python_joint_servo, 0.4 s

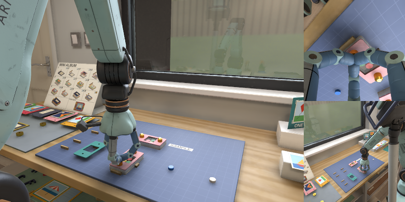R joints -32 8 127 -10 36 5, 293 193 37, 0 1 -100, 82 57 1, 0, tips 0 -8 132, 6 2 133, -7 3 133. Torso joints 153. Base. Camera 6 -218 338, 69 68 -26, 70 -71 0
arm.servo_j([-0.557, 0.131, 2.210, -0.167, 0.631, 0.082])
arm.gripper.move(0.000)
arm.move_thumb(0.000, -0.008, 0.132)
arm.move_index(0.006, 0.002, 0.133)
arm.move_middle(-0.007, 0.003, 0.133)
torso.move(0.153)
base.move(0.000, 0.000, 0.000)

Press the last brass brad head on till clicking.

arm.servo_j([-0.551, 0.169, 2.217, -0.176, 0.590, 0.088])
arm.move_thumb(0.000, 0.006, 0.123)
arm.move_index(-0.011, -0.007, 0.118)
arm.move_middle(0.011, -0.006, 0.118)
